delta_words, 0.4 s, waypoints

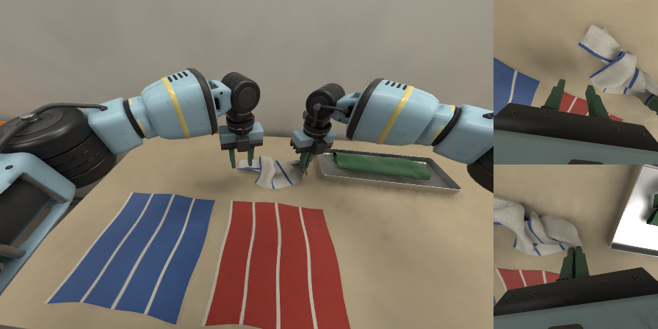R 187 368 394, -1 100 0, 97 1 24, 2. L -15 339 371, 0 100 1, 98 0 18, 40. Base. Head 0 43. Camera 1288, 0 68 73, 100 0 0

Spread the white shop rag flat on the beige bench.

R left 53 down 1 away 11 ccw 2 close 2 L left 53 away 2 tipnear 1 ccw 3 B494473477 E500501
